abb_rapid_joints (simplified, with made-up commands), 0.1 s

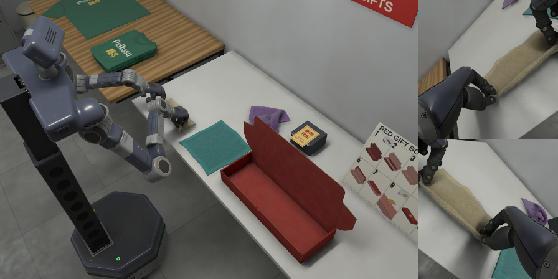R joints 39 40 -85 101 14 -75 46, 484 -64 36, 0 0 -100, 98 18 0, 1, tips 15 34 126, 25 49 125, 7 51 127, -10 43 56, -22 42 51. L joints 55 40 -90 105 19 -70 38, 484 129 36, 0 -1 -100, -99 16 0, 0, tips 15 -36 125, 26 -50 126, 7 -51 126, -10 -43 56, -22 -42 51. Torso joints 581. Base. Camera -84 -1287 1382, 34 58 -74, 81 -58 -7
T_ROB_R: MoveAbsJ [38.9,39.6,-85.5,101.0,14.4,-74.6,45.5], v10, fine, tool0;
T_ROB_R: g_MoveTo 1.2;
T_ROB_R: Set_thumb [15.3,33.6,125.9];
T_ROB_R: Set_index [25.4,48.7,125.1];
T_ROB_R: Set_middle [7.1,51.0,126.7];
T_ROB_R: Set_ring [-10.1,42.7,55.6];
T_ROB_R: Set_little [-22.0,42.0,50.7];
T_ROB_L: MoveAbsJ [54.9,40.0,-90.5,104.7,19.2,-70.2,37.5], v10, fine, tool0;
T_ROB_L: g_MoveTo 0.0;
T_ROB_L: Set_thumb [15.5,-35.7,125.4];
T_ROB_L: Set_index [25.5,-49.6,125.5];
T_ROB_L: Set_middle [6.8,-51.2,126.1];
T_ROB_L: Set_ring [-10.2,-43.0,56.0];
T_ROB_L: Set_little [-21.9,-41.8,51.0];
Set_torso [581.2];
Set_base [0.0,0.0,0.0];

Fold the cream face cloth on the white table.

T_ROB_R: MoveAbsJ [40.6,38.1,-87.5,102.0,12.8,-74.4,45.7], v150, fine, tool0;
T_ROB_R: g_MoveTo 0.0;
T_ROB_R: Set_thumb [17.0,55.4,118.7];
T_ROB_R: Set_index [21.5,40.5,121.7];
T_ROB_R: Set_middle [5.2,41.7,121.7];
T_ROB_R: Set_ring [-10.6,42.3,55.9];
T_ROB_R: Set_little [-21.6,42.0,50.8];
T_ROB_L: MoveAbsJ [57.2,38.6,-92.9,105.6,17.8,-69.8,37.5], v150, fine, tool0;
T_ROB_L: Set_thumb [16.9,-55.2,118.6];
T_ROB_L: Set_index [21.7,-40.3,121.9];
T_ROB_L: Set_middle [5.0,-42.8,122.0];
T_ROB_L: Set_ring [-10.6,-42.5,55.8];
T_ROB_L: Set_little [-21.3,-41.0,51.3];
Set_base [0.0,-0.2,0.0];
